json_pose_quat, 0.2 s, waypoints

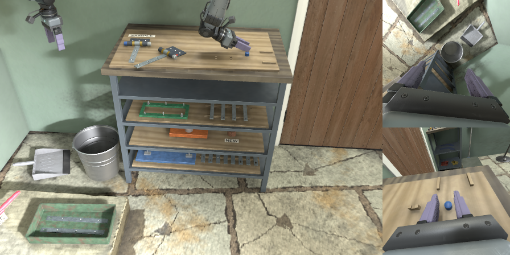R 333 -483 897, 25 -86 -44, -96 -28 0, 36. L 54 328 938, 0 0 -100, 57 82 0, 94. Base. Camera -1191 -626 1590, 76 20 -61, 26 -97 0
{"right": {"position": [0.333, -0.483, 0.897], "rotation": [0.317, 0.680, -0.509, 0.422], "gripper": 0.036}, "left": {"position": [0.054, 0.328, 0.938], "rotation": [0.000, 0.296, 0.955, 0.000], "gripper": 0.094}, "base": [0.000, 0.000, 0.000]}

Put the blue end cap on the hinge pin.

{"right": {"position": [0.333, -0.482, 0.878], "rotation": [0.316, 0.680, -0.509, 0.422]}, "left": {"rotation": [0.000, 0.296, 0.955, 0.001]}}
